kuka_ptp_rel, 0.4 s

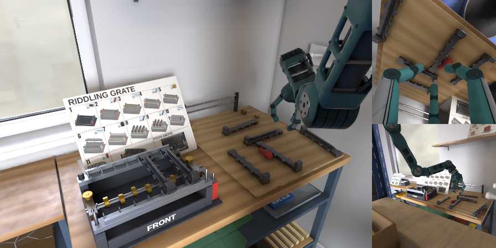R joints 16 16 87 -28 -72 -121, 513 -165 150, 16 5 -99, -34 94 -1, 51, tips 0 -34 153, 29 17 152, -29 17 152. Torso joints 840. Base. Camera -205 324 562, 87 -15 -46, -18 -98 -1

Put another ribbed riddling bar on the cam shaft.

PTP_REL {A1 7.32, A2 8.68, A3 -24.10, A4 0.01, A5 17.06, A6 0.97}
GRIP(51.0)
